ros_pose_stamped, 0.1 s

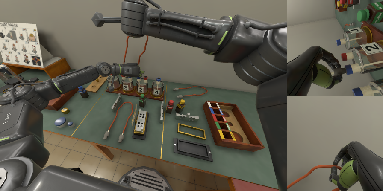R 590 169 411, 69 17 -71, 69 15 71, 0, tips 17 33 108, 19 51 109, 7 45 63, -10 43 56, -22 42 51. L 619 168 176, 86 -14 -49, 9 99 -12, 16, tips 15 -28 125, 24 -57 125, 7 -60 125, -10 -42 56, -22 -42 51. Base. Head 13 45. Camera 102 20 510, 69 15 -71, 22 -98 0
right_pose: {position: {x: 0.5899, y: 0.1689, z: 0.4113}, orientation: {x: 0.575, y: 0.723, z: 0.304, w: 0.234}}
right_gripper: {position: 0.0000}
right_thumb: {thumb_x: 0.0172, thumb_y: 0.0331, thumb_z: 0.1080}
right_index: {index_x: 0.0192, index_y: 0.0508, index_z: 0.1086}
right_middle: {middle_x: 0.0065, middle_y: 0.0446, middle_z: 0.0630}
right_ring: {ring_x: -0.0098, ring_y: 0.0430, ring_z: 0.0559}
right_little: {little_x: -0.0218, little_y: 0.0419, little_z: 0.0510}
left_pose: {position: {x: 0.6186, y: 0.1675, z: 0.1760}, orientation: {x: 0.010, y: 0.863, z: -0.073, w: 0.500}}
left_gripper: {position: 0.0156}
left_thumb: {thumb_x: 0.0150, thumb_y: -0.0279, thumb_z: 0.1246}
left_index: {index_x: 0.0239, index_y: -0.0572, index_z: 0.1254}
left_middle: {middle_x: 0.0067, middle_y: -0.0598, middle_z: 0.1250}
left_ring: {ring_x: -0.0104, ring_y: -0.0420, ring_z: 0.0560}
left_little: {little_x: -0.0219, little_y: -0.0417, little_z: 0.0506}
base: {forward: 0.0000, left: 0.0000, turn_left: 0.000}
head: {pan: 0.219, tilt: 0.785}

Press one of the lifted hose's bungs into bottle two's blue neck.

right_pose: {position: {x: 0.5896, y: 0.1688, z: 0.4116}, orientation: {x: 0.575, y: 0.723, z: 0.304, w: 0.234}}
right_thumb: {thumb_x: 0.0180, thumb_y: 0.0406, thumb_z: 0.1031}
right_index: {index_x: 0.0210, index_y: 0.0426, index_z: 0.1033}
right_middle: {middle_x: 0.0065, middle_y: 0.0447, middle_z: 0.0630}
right_ring: {ring_x: -0.0099, ring_y: 0.0433, ring_z: 0.0557}
right_little: {little_x: -0.0213, little_y: 0.0414, little_z: 0.0515}
left_pose: {position: {x: 0.6183, y: 0.1688, z: 0.1694}, orientation: {x: 0.010, y: 0.863, z: -0.073, w: 0.500}}
left_gripper: {position: 0.0011}
left_thumb: {thumb_x: 0.0178, thumb_y: -0.0544, thumb_z: 0.1155}
left_index: {index_x: 0.0210, index_y: -0.0445, index_z: 0.1198}
left_middle: {middle_x: 0.0057, middle_y: -0.0473, middle_z: 0.1191}
left_ring: {ring_x: -0.0106, ring_y: -0.0422, ring_z: 0.0558}
left_little: {little_x: -0.0215, little_y: -0.0417, little_z: 0.0505}
head: {pan: 0.216, tilt: 0.785}
